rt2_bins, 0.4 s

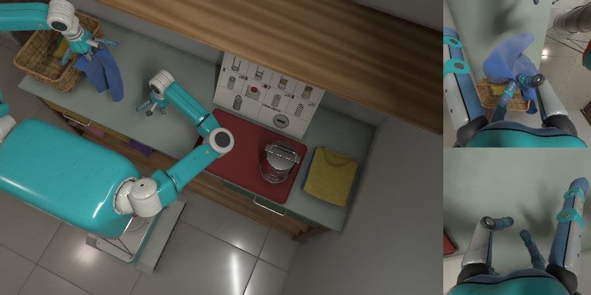R 428 -93 111, -1 22 -98, 75 65 14, 20, tips 0 -17 123, 92 0 112, 0 16 122, -92 0 112. L 408 116 361, 8 1 -100, -71 -70 -6, 0, tips 0 6 122, 96 0 108, 0 -7 122, -96 0 109. Base. Camera -44 -583 1330, 31 14 -94, 40 -92 0

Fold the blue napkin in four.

0 126 128 131 139 140 117 207 128 128 128 128 128 128 128 128 128 128 128 128 128 126 129 126 129 165 255 128 128 128 128 128 128 128 128 128 128 128 128 128 128 128
